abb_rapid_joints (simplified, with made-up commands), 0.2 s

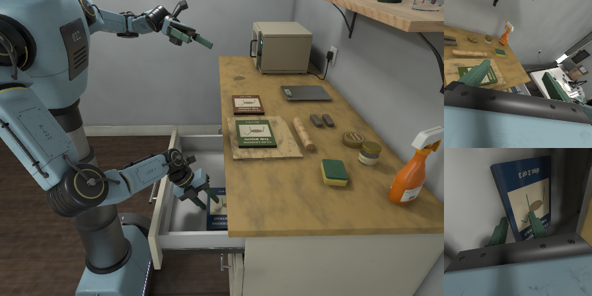R joints 32 26 -76 87 4 -61 -15, 457 -117 791, 57 0 -82, 82 0 57, 44. L joints 28 71 -27 140 52 -31 -131, 428 172 1241, 71 -66 -23, -58 -74 33, 110. Torso joints 417. Camera 479 -819 1477, 2 83 -55, 100 -3 0
T_ROB_R: MoveAbsJ [32.4,25.9,-75.9,86.8,4.0,-61.3,-14.5], v10, fine, tool0;
T_ROB_R: g_MoveTo 43.6;
T_ROB_L: MoveAbsJ [27.9,70.7,-27.4,139.8,51.6,-31.2,-131.3], v10, fine, tool0;
T_ROB_L: g_MoveTo 110.0;
Set_torso [417.1];

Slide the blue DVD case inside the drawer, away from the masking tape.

T_ROB_R: MoveAbsJ [32.4,26.4,-75.8,88.0,5.0,-62.0,-14.9], v30, fine, tool0;
